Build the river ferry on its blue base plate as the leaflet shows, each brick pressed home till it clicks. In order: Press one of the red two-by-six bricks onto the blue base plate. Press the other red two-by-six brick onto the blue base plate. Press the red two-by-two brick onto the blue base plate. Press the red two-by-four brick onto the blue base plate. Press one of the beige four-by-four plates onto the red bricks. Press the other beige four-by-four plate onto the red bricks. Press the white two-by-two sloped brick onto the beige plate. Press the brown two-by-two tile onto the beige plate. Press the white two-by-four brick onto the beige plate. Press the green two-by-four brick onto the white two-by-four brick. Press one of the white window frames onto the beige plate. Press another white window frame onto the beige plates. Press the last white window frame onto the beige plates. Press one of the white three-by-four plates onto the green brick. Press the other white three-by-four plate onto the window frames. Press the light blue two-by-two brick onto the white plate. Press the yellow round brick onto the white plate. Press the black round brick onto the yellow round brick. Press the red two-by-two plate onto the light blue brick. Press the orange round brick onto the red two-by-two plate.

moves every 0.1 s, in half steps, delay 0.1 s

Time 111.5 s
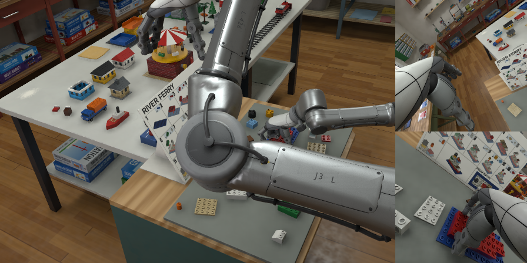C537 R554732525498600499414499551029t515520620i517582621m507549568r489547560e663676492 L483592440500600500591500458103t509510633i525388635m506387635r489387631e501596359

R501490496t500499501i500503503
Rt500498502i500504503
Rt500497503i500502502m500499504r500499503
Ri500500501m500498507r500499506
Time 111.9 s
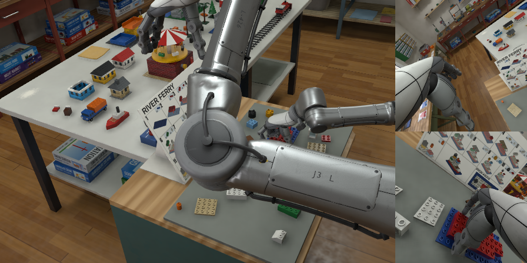C537 R554731525499600499414499551032t515518621i517585625m507549568r489547560e663676492 L483592440500600500591500458103t509510633i525388635m506387635r489387631e501596359

R501492498t500499502m500498508
R501482498t500499502m500499507r500499506
R511474499m500500505r500498505e509484515
R526472500502496501500m500501504r500498504
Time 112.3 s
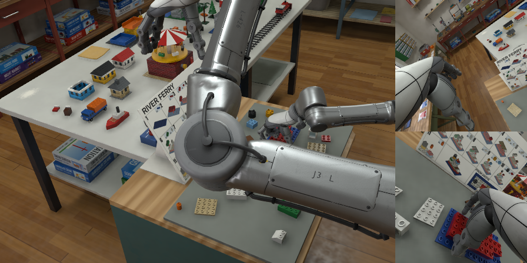C537 R554729525499600499414500551033t514516624i517585626m507546576r489545567e663675493 L483592440500600500591500458103t509510633i525388635m506387635r489387631e501596359

R548472504500494500500t500502500i500498500r500499503
R571474507500490500500t500505499i500495499m500501500r500499500
R594480513500488500500t500501500i500499500m500500501r500500501
R610488515501484498500t500503500i500497500m500500499r500500499
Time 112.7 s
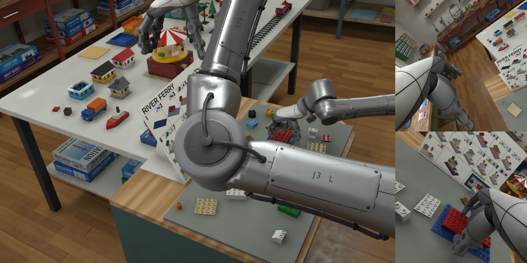C537 R563724526499600500412499547031t514518625i517583626m507547580r489543571e673669496 L483592440500600500591500458103t509510633i525388635m506387635r489387631e501596359

R610492515501484498500t500506499i501495499m500500496r500500497
R598498511500486500500t500508499i501492498m500500496
R577504509498490499500t500506499m500500497r500500497
R555510508498492499500t500496498i499504499m500500504r500500503
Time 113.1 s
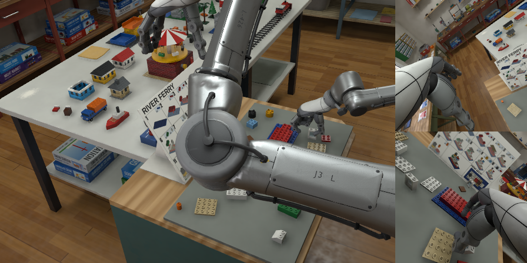C537 R585722529499600500407499537023t515524624i517577625m507548576r489543568e692655497 L483592440500600500591500458103t509510633i525388635m506387635r489387631e501596359

R535510504t499493499i499508500
R520512500501498498500m500500504
R510508497
R505504497
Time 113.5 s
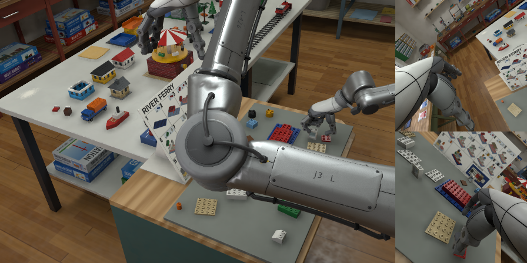C537 R593725531500600500406500534029t515519623i517582624m507547580r489543571e698649497 L483592440500600500591500458103t509510633i525388635m506387635r489387631e500596359

hold
hold
hold
R497502488
R495510478
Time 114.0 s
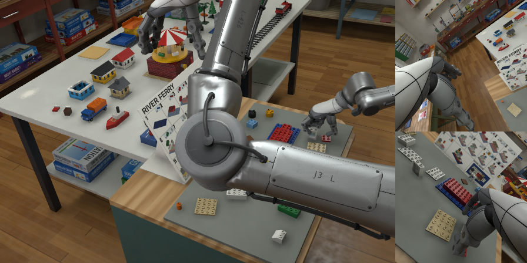C537 R593726531500600500406500534031t514518623i517583624m507547580r489543571e698649497 L483592440500600500591500458103t509510633i525388635m506387635r489387631e500596359

R492520471
R491526470
R493526477
R495524483
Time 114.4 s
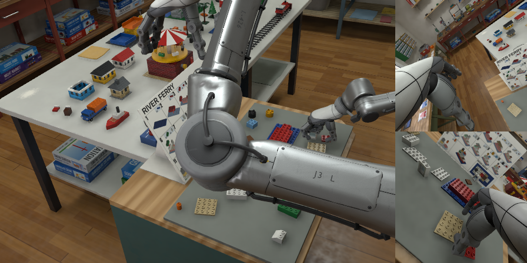C537 R592730526500600500406500534031t514518623i517583624m507547580r489543571e697655493 L483592440500600500591500458103t509510633i525388635m506387635r489387631e500596359

R499520492
R501516496
R502510497
R502506497t500502499i500498499
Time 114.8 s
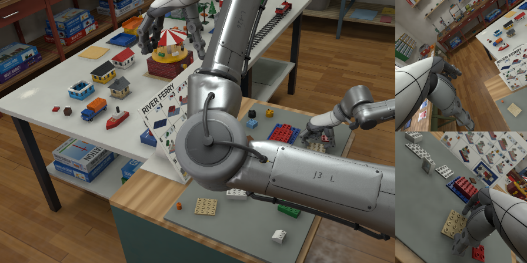C537 R591734524500600500406500534031t514518623i517583624m507547580r489543571e696659491 L483592440500600500591500458103t509510633i525388635m506387635r489387631e500596359

R502506497t501505499i500495499
R500508497t502508500i501492500
Rt501506500i500499500
Rt500503499i500497499m500500499r500500499
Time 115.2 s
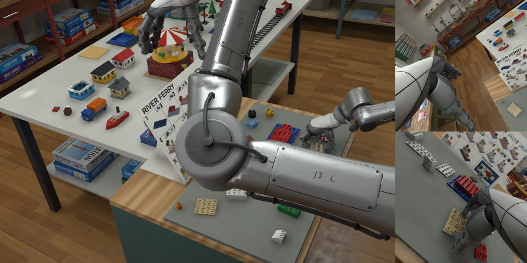C537 R591736524500600500406500534028t515520622i517581623m507547580r489543571e696660491 L483592440500600500591500458103t509510633i525388635m506387635r489387631e500596359

Rt500508498i501492497m500500496r500500497
Rt501511498i502488497
R501500496t501512498m500500497r500500497
R501492496t501513498m500500497r500500497
